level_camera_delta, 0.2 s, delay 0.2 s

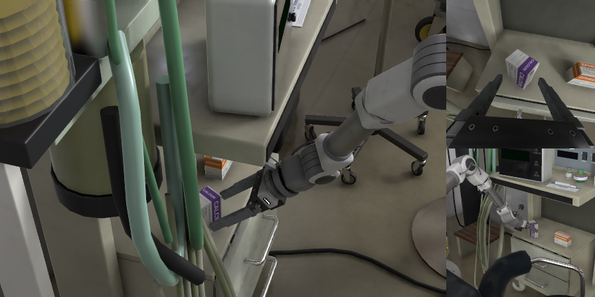R -25 999 1011, -75 64 18, 23 -1 97, 80. Camera 1058, -1 64 77, 100 2 0

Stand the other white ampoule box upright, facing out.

R495500517500436495500
